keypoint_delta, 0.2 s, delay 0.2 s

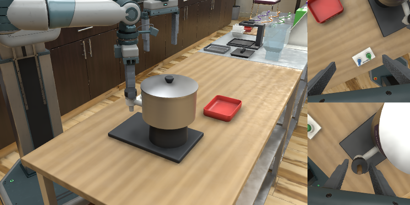R -82 419 897, 0 100 0, 18 0 -98, 56. L 24 322 1110, 0 100 0, -78 0 -63, 128. Base. Camera 568, 0 46 89, 100 1 0

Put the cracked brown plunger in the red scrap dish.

R500500499526501500474501499 L500500500 B500500500
